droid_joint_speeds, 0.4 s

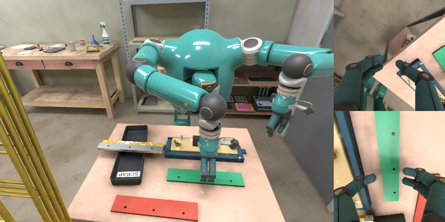R joints 108 28 -82 62 96 -84 58, 572 0 45, 0 0 -100, 100 -2 0, 53, tips 0 -36 133, 12 35 134, -12 34 134. L joints 83 74 -50 115 -85 99 13, 439 247 107, 0 0 -100, 69 -73 -1, 27, tips 0 23 145, 12 -22 147, -12 -22 147. Torso joints 442. Base. Camera 980 -70 525, -84 -10 -53, -10 99 -4

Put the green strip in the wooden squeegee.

[-0.11, -0.05, -0.02, -0.07, -0.07, 0.09, -0.04, 0.58, 0.000, 0.000, 0.000, 0.000, 0.000, 0.000, 0.000, 0.000, 0.000, 0.00, 0.00, 0.00, 0.00, 0.00, 0.00, 0.00, 0.78, 0.000, 0.000, 0.000, 0.000, 0.000, 0.000, 0.000, 0.000, 0.000, 0.000, 0.000, 0.000, 0.000]
